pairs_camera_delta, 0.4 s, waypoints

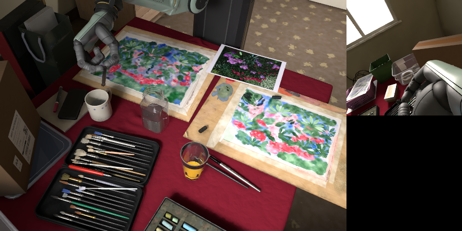R -177 -116 749, 43 90 -8, -89 41 -21, 0, tips 23 45 128, 25 65 131, 8 54 77, -14 52 68. Camera 817, 0 -64 -77

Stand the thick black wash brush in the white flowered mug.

position x=-36 y=+4 z=+26 rotation rx=-1.7 ry=+2.0 rz=+0.1 thumb thumb_x=+1 thumb_y=+7 thumb_z=-3 index index_x=+1 index_y=-8 index_z=-5 middle middle_x=+0 middle_y=+0 middle_z=+0 ring ring_x=+0 ring_y=+0 ring_z=-1
